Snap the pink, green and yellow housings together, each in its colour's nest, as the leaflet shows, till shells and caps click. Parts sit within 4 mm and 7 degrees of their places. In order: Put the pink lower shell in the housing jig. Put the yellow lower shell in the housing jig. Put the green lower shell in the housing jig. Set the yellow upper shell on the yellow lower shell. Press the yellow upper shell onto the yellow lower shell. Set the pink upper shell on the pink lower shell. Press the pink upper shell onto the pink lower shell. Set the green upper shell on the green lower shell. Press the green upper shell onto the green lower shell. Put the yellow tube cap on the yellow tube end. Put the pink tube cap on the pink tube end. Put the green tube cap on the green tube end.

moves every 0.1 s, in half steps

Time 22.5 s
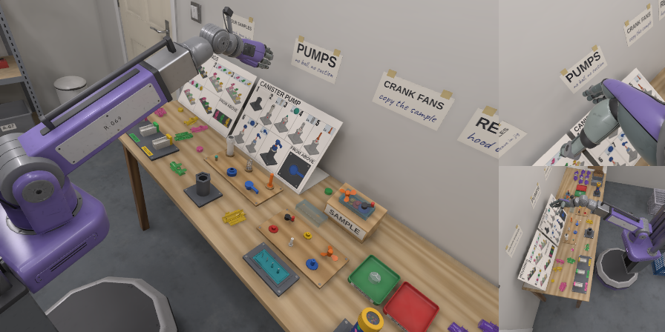C539 R513578509506540592599511489093t515490622i521603619m504605623r487605619l472601598e465568448

R500498497
Rm500499500
Ri498500500m500485501r500493502l500498501
Ri496500500m500461494r500464501l501481507
Ri495500500m501443477r501442485l504457503
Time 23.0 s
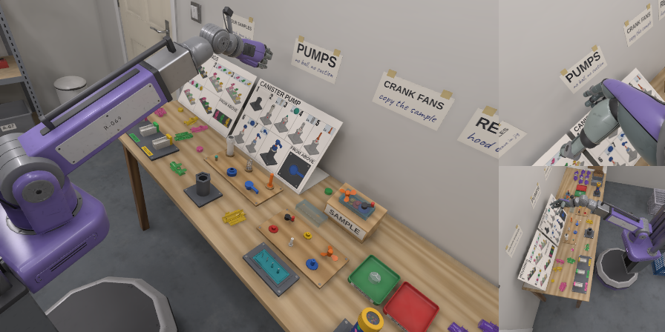C539 R513578509506540592599511489085t515490622i518603619m504576621r487581623l472589604e465568448

Rm502450466r503440464l509440482
Rm502472471r504463462l509453467
Rm501490485r503485473
Rm501497494r501497492l502495488
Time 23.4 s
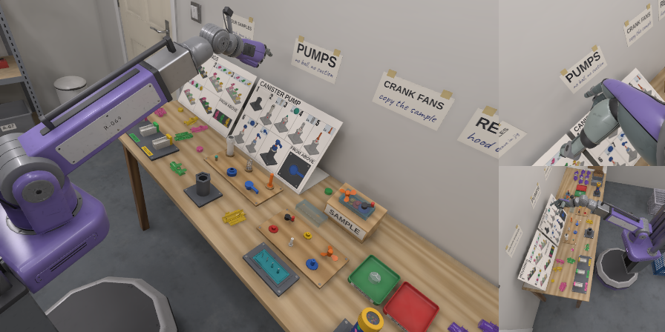C539 R513578509506540592599511489065t515490622i516603619m506537589r491532582l481533575e465568448

Rr500499494l502499494
Rt500504500i500497501
Rt500508500i499494502r500500497l501499497
Rt500510500i499491502
Rt500510500i500490503
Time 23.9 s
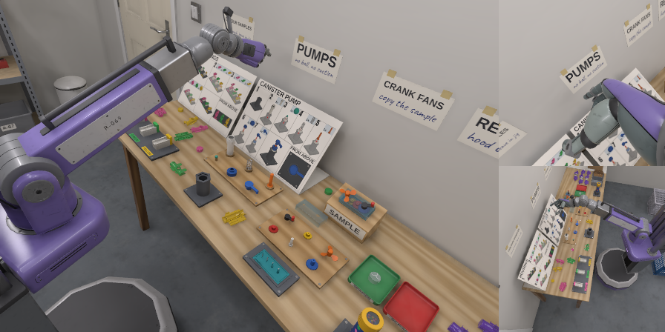C539 R513578509506540592599511489054t515498622i515597620m507536587r491531578l481532570e465568448

Rt500510500i500491502
Rt500504500i500493501
Rt500503500i500498500
Ri500497500
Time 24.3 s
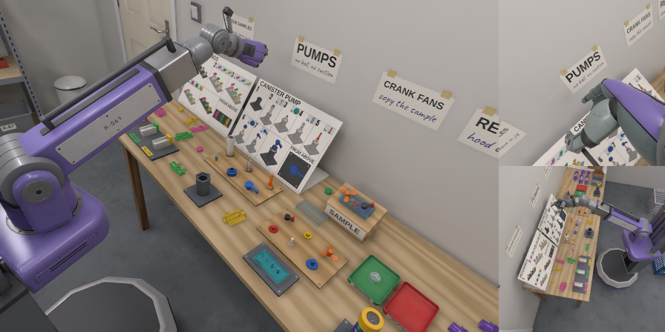C539 R513578509506540592599511489041t515505622i515588622m507536587r491531578l482532570e465568448

Rt500502500
Rt500502500
Rt500502500
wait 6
R500498497
hold
hold
hold
B500503500
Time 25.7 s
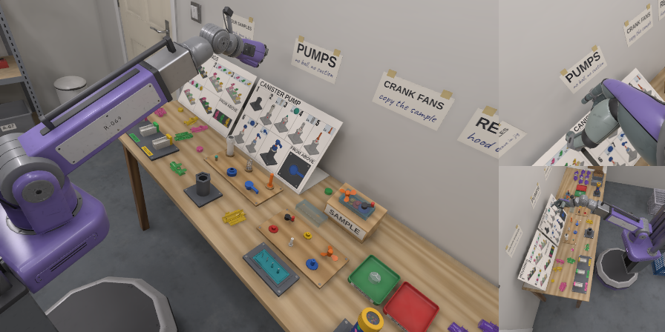C539 R513578508506540592599511489037t515509622i515586622m507536587r491531578l482532570e465568448

B499510500
B498519500
R494496500 B497529500
B495538500
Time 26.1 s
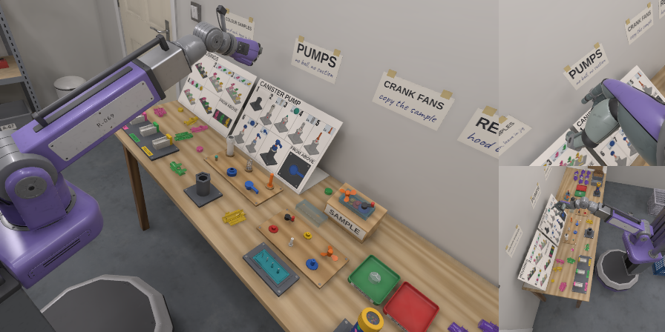C539 R507578512506540592599511489037t515509622i515586622m507536587r491532578l482532570e458568452

B494546500
B494553500
B494559500
B493564500
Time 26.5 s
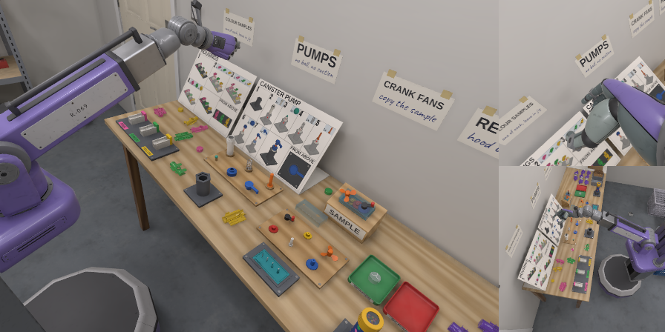C539 R486578521506540592599511489037t515509622i515586622m507536587r491532578l482532570e437568461

B493566500
B492568499
B492569499
B492568500
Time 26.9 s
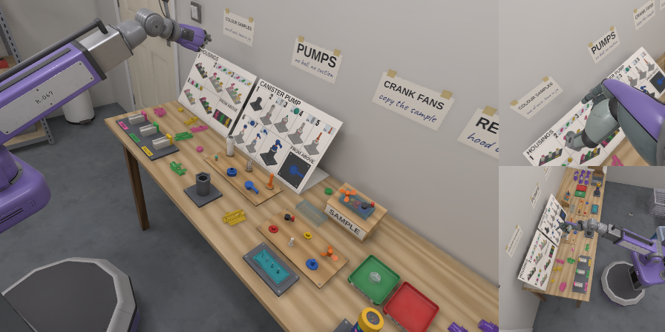C539 R459578534506540592599511489037t515509622i515586622m507536587r491532578l482532570e411568474

B493564500
B494560500
B494553500
B494547500
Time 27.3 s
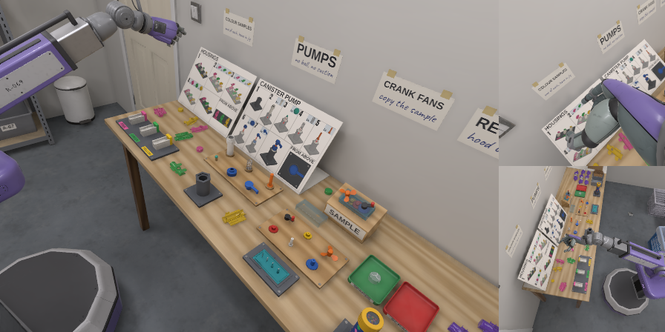C539 R435578545506540591599511489037t515509622i515586622m507536587r491532578l482532570e387568485

B495540500
B497531500
B498521500
B499511500
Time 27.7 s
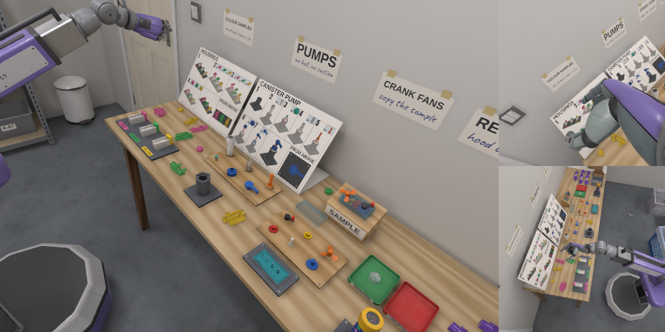C539 R422578551506540592599511488037t515509622i515586622m507536587r491532578l482532570e375568491

hold
hold
hold
hold
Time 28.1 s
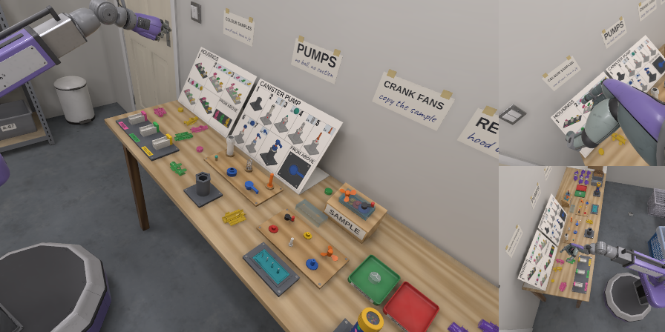C539 R422578551506540592599511489037t515509622i515586622m507536587r491532578l482532570e374568491

hold
hold
R496510504491496498500
R493522510483492495500
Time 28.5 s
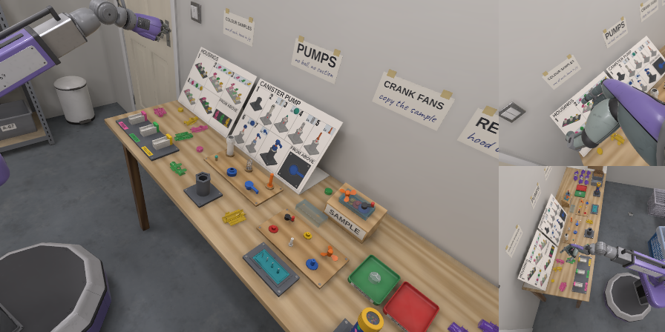C539 R421580552505543590599509490037t515509622i515586622m507536587r491532578l482532570e374568492

R491534519474490493500
R488542522470488492500
R486550525467486492500
R486552525466484493500
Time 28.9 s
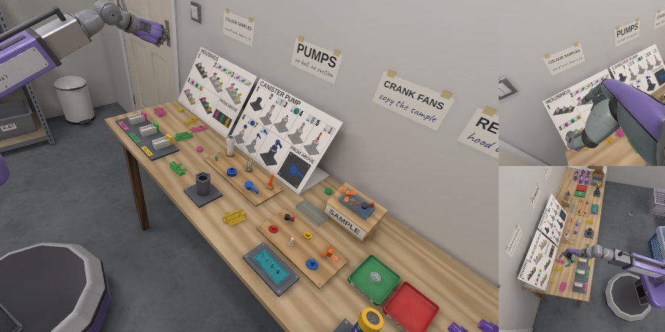C539 R419590557501561579600502497037t515509622i515586622m507536587r491532578l482532570e374570497

R487554526466484493500
R487556526466484490500
R487558523466486490500
R486560525466486490500
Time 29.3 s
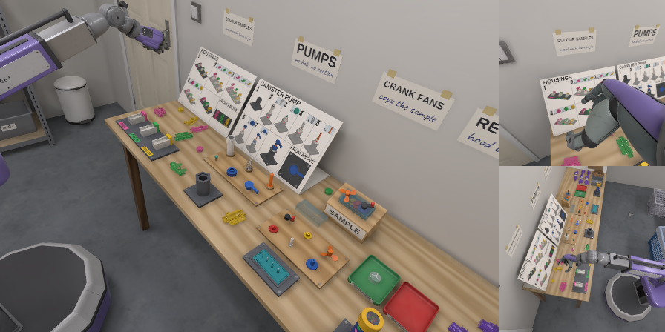C539 R416602562497579562600497508037t515509622i515586622m507536587r491532578l482532570e374573506

R486562525467486492500
R486564528467486492500
R486566525467486492500
R484568526464484492500
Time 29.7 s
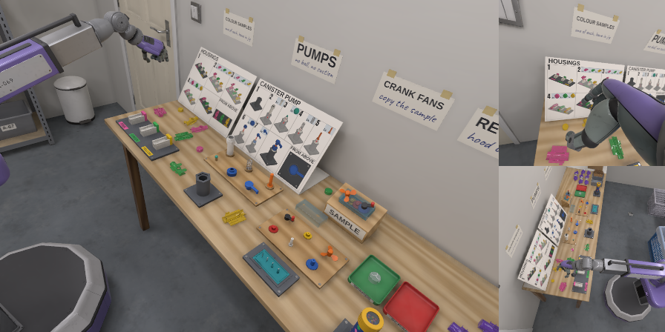C539 R413617566497591541598494520037t515509622i515586622m507536587r491532578l482532570e373579516

R484570526464484492500
R486572528466486490500
R486574525467486492500
R484576526467486492500
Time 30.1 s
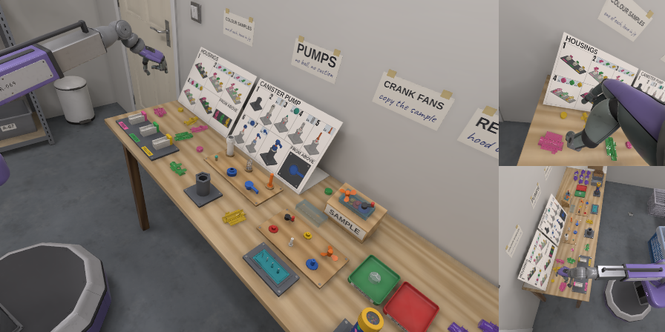C539 R410633571500598518595494532037t515509622i515586622m507536587r491532578l482532570e371588528

R484580526467486492500
R484582526467486492500
R486584528466484490500
R484582526467486492500
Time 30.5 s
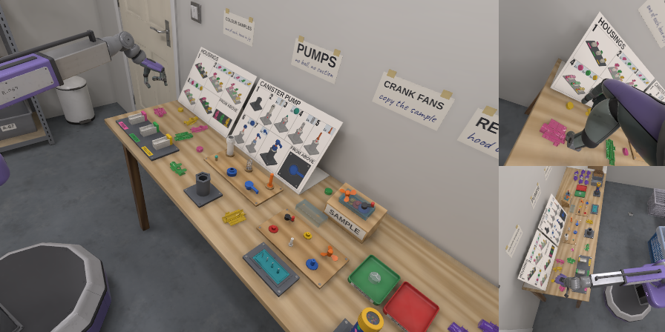C539 R407650576506600494591497542037t515509622i515586622m507536587r491532578l482532570e369600541

R487572521473488494500
R489554515480490495500
R495528506490496496500
hold
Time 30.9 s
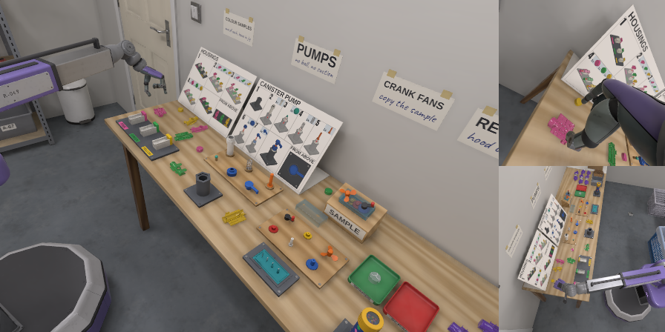C539 R406660579510598482588500547037t515509622i515586622m507536587r491532578l482532570e366610549

R499498499500500500500
hold
hold
R504522490
R506546481
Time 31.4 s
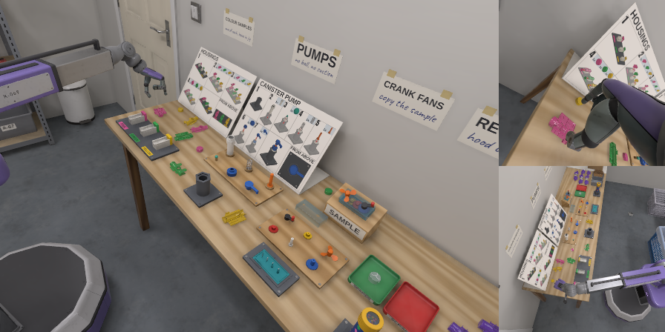C539 R406663578510598482588500547037t515509622i515586622m507536587r491532578l482532570e366611549

R507560477
R509556478500498500500
R507552480
R506544484
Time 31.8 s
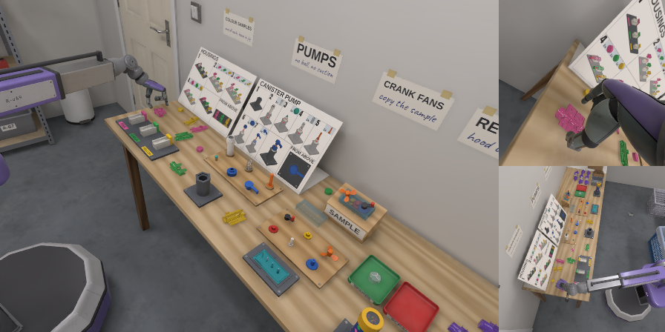C539 R408675574510598481588500548037t515509622i515586622m507536587r491532578l482532570e368622545

R504532490
R501522493
R500514494
R501506496
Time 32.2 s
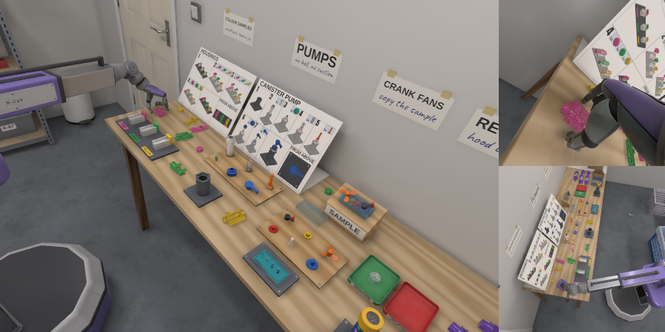C539 R408680573510598481588500548037t515509622i515586622m507536587r491532578l482532570e368627544

hold
hold
hold
Rt500501500i500490501
Rt500505500i500488501
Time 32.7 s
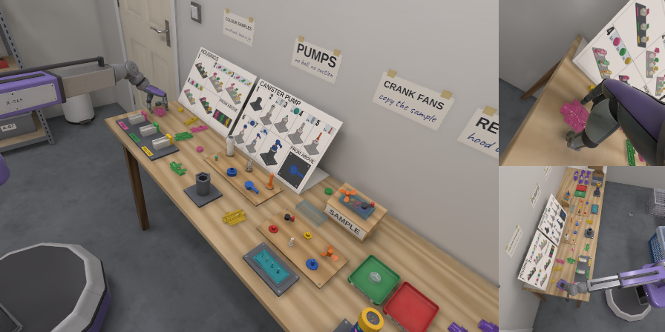C539 R408680573510598481588500548034t515509622i515580623m507536587r491532578l482532570e368627544

Rt500508500i500491500
Rt500509500i500493500
Rt500501500
Ri500490499m500500498r500499498l501500499
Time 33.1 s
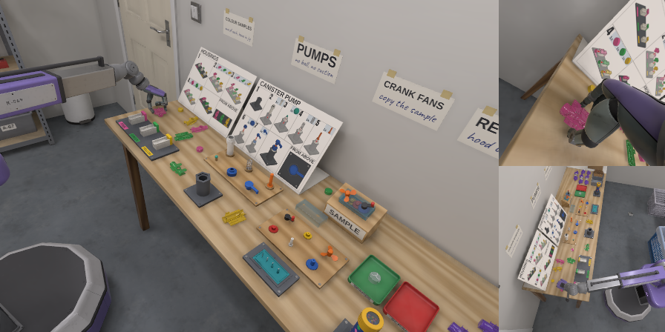C539 R408680573510598481588500548027t515513622i515575623m507536587r491531578l482532570e368627544

Rt500502499i501487499m500498496r500499496l502499496
Rt501506499i501491499m500498496r500499496
Rt500510498i501489499m500498496r500499496l502499496
Rt500509499m500498496r500499496l501499496
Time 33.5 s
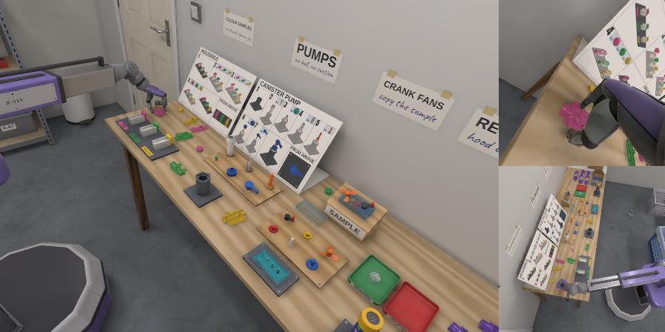C539 R408680573510598481588500548025t516513622i515573623m507534582r492530574l483531565e368627544

Ri501488499m500498496r500499496l501499496
Rm500499496r500499496l501500497
Rm500499496r500499496l501500498
Rt500509498m500499496r500499496l500500498
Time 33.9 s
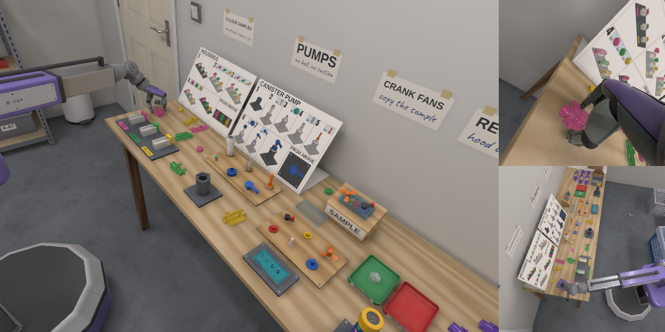C539 R408680573510598481588500548025t515512623i515571623m507532577r492529570l484530561e368627544

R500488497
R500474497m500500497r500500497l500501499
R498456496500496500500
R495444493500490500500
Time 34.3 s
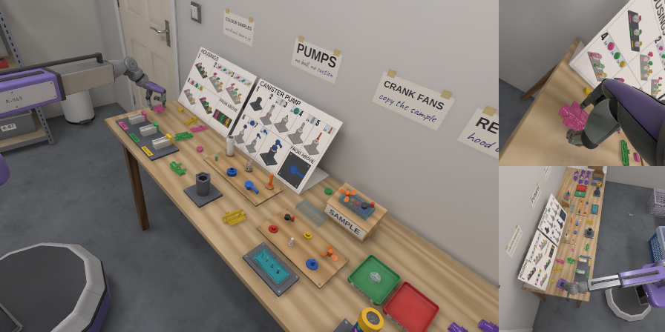C539 R408674573510598482587500550025t515512623i515571623m507532574r492529568l483531559e368623544

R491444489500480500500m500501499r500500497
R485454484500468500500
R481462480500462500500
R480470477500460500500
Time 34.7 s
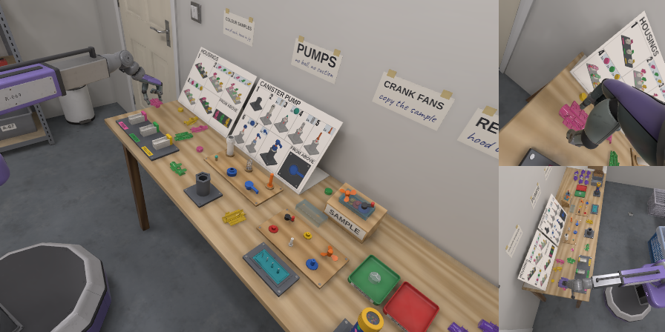C539 R405665570514598484574500568018t515516622i515566623m507533573r492529566l483531559e367615536

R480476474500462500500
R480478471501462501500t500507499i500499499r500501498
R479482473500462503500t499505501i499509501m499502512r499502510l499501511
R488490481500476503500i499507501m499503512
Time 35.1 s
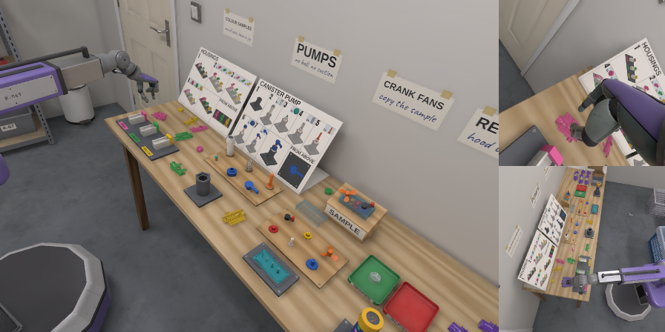C539 R401661565518598488553501585011t515524621i515566623m506534580r492530572l482531564e366611525

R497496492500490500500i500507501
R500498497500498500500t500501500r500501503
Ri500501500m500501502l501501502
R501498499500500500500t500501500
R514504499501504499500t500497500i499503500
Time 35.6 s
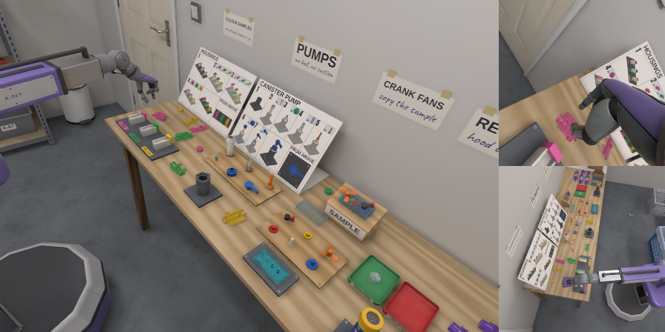C539 R401661565518598488551501586013t515525622i515569623m506536586r491531578l482532570e367611524

R531512501501512499500t500494500i499507500m500500501l500500501
R537518498503516500500t500491500i500510500
R529520491501514501500t500489500i500511500
R515514489501510501500t500489500i500510499
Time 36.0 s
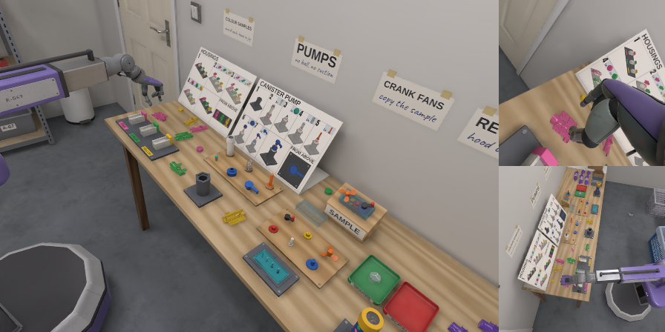C539 R407664565517598488559500581026t515516622i515580623m506537587r491531578l482532570e371614525

R507504493
hold
Ri500501500
hold
R501508499
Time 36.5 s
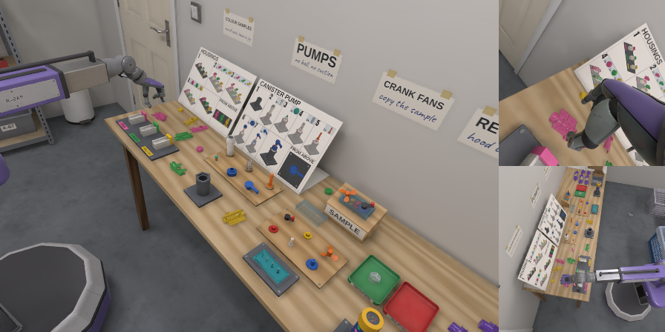C539 R408665564516598488560500580037t515509622i515586623m506537587r491531578l482532570e371615525

R504532496499500499500
R510554492
R511556491
R508546491
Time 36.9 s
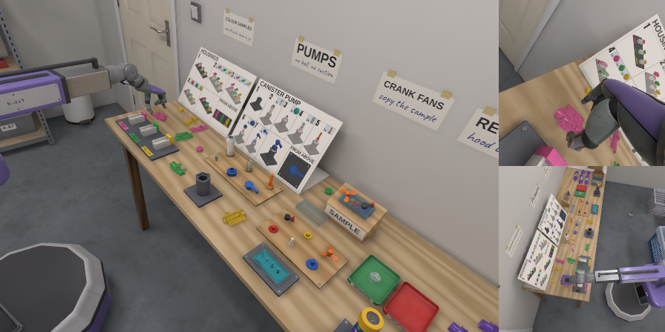C539 R409674563517598487560500580037t515509622i515586623m506537587r491531578l482532570e372622525

R504532493
R503520494
R503510497
R501504499
